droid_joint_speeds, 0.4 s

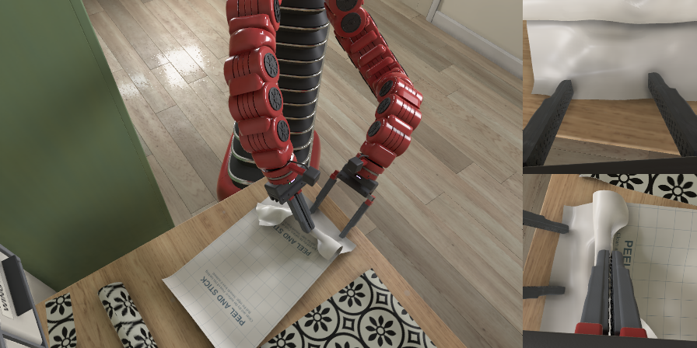R joints -72 35 35 -8 19 -16 117, 667 179 886, 28 46 -84, 81 -59 -5, 2. L joints 17 4 18 26 69 -25 141, 608 230 815, 61 -40 -68, -55 -83 0, 80. Torso joints 678. Camera 1039 149 1595, -56 -11 -82, -19 98 0

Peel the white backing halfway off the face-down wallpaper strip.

[0.00, 0.00, 0.00, 0.00, -0.01, 0.00, 0.01, 0.98, 0.00, 0.00, 0.00, 0.00, 0.00, 0.00, 0.00, 0.00, 0.000]
